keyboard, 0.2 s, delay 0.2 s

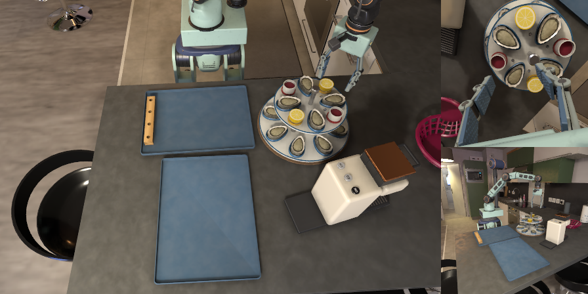R 346 692 690, 0 100 -1, -78 0 62, 80. Base. Camera 973, -1 84 54, 100 1 0

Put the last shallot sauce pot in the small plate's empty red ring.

-
